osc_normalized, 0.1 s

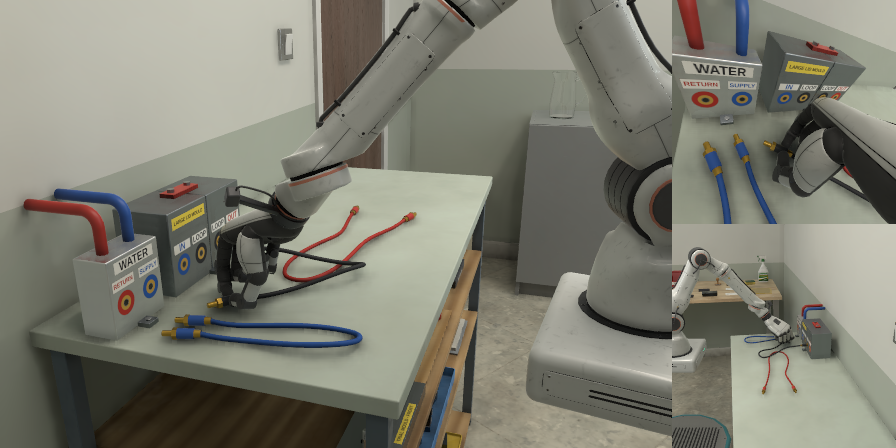R 655 192 4, 14 23 -96, 86 -51 0, 0, tips 24 52 154, 26 80 156, 9 61 93, -14 58 83, -30 58 75. Base. Camera 82 892 442, 45 -83 -32, -88 -47 -2

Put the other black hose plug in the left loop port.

[0.011, -0.033, 0.080, -0.001, 0.001, -0.079, 1.00, 0.000, 0.000, 0.000, 0.000, 0.000, 0.000, 0.000, 0.000, 0.000, 0.000, 0.000, 0.000, 0.000, 0.000, 0.000, 0.000, 0.000, 0.000]
